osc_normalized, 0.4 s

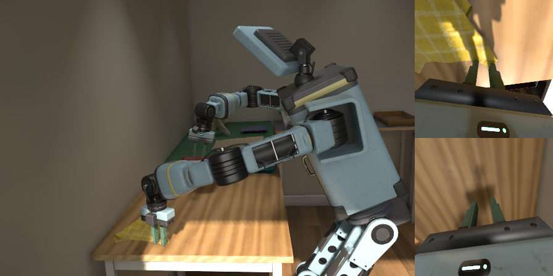R 536 -249 951, 19 7 -98, 98 -3 19, 28. L 611 240 794, 2 -2 -100, -91 42 -3, 24. Base. Camera 263 1467 1430, 13 -97 -22, -99 -12 -6

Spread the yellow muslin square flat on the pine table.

[0.000, 0.000, 0.000, 0.000, 0.000, 0.000, 0.49, 0.016, -0.009, -0.007, 0.004, -0.001, 0.002, 0.70, 0.000, 0.000, 0.000]
